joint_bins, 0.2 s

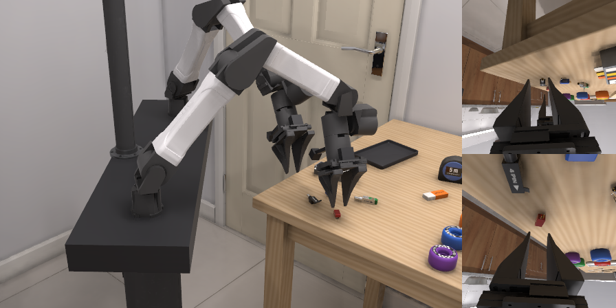R joints 18 42 80 61 123 95, 486 -223 42, 13 -53 -84, 97 23 1, 27. L joints 41 30 107 4 69 -18, 393 -51 40, 22 -66 -72, 92 38 -7, 28. Camera 261 -1285 649, -2 91 -42, 100 2 0

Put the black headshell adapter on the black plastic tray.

128 116 149 100 131 95 92 128 128 128 128 128 128 97
